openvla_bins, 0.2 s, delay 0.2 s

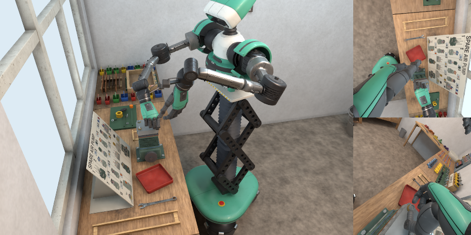R -109 51 1471, 4 83 56, 43 49 -76, 9, tips 18 30 107, 18 64 108, 6 44 73, -10 40 64, -21 39 58. L -54 -62 1178, -62 0 78, -27 -94 -22, 10, tips 69 -88 87, 29 -109 120, 5 -116 127, -18 -110 121, -41 -93 104. Base. Camera 1057, -4 -83 -56

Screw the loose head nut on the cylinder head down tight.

128 127 128 128 128 127 26 128 128 128 128 128 128 128 128 128 128 128 128 128 128 128 128 128 128 128 128 128 26 128 128 128 128 128 128 128 128 128 128 128 128 128 128 128 128 128 128
